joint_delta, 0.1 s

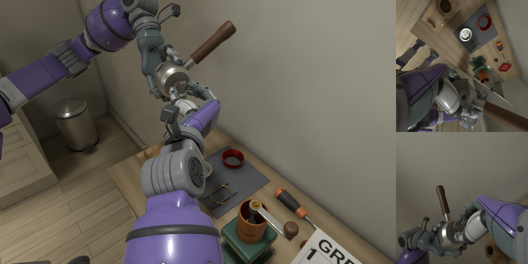R joints 111 56 -64 123 66 -26 125, 520 -6 369, 0 100 0, 99 0 -17, 23, tips 15 28 125, 24 65 125, 7 66 125, -10 40 66. L joints 120 42 -54 86 127 -87 152, 524 49 371, 3 -100 0, 20 1 98, 64, tips 18 -11 124, 21 -89 125, 4 -91 125, -13 -85 121. Torso joints 345. Base. Camera 346 -409 646, 34 67 -66, 89 -46 -1

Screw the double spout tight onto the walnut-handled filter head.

R500500500500500499501499t500502500i500499500m500498500r500500500 L498501502504495504491485t500451484i498531495m502518497r501507500 B500500500
